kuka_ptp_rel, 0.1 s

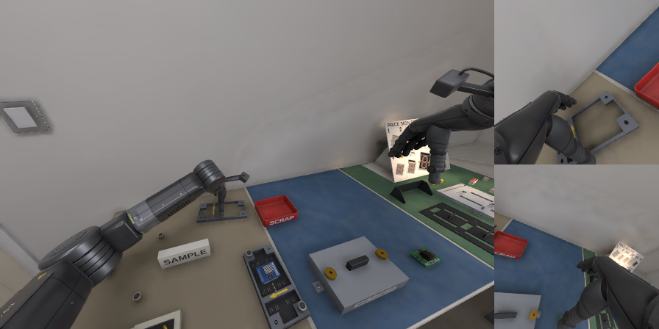R joints 115 57 -66 93 -101 97 -147, 534 -327 310, 0 0 -100, 100 0 0, 96, tips 15 -12 123, 21 106 124, 4 106 125, -13 107 122, -28 104 102. L joints 80 28 -63 81 39 -84 56, 663 162 46, 0 0 -100, -98 -20 0, 96, tips 15 13 123, 21 -104 125, 4 -106 126, -12 -107 122, -28 -102 104. Torso joints 188. Base. Camera 168 8 497, 87 9 -48, 10 -100 -2

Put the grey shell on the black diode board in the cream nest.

R: PTP_REL {A1 -0.08, A2 0.03, A3 -0.03, A4 0.04, A5 -0.01, A6 -0.07, A7 0.01}
L: PTP_REL {A1 -0.26, A2 0.15, A3 -1.25, A4 -0.04, A5 -0.43, A6 0.91, A7 1.02}
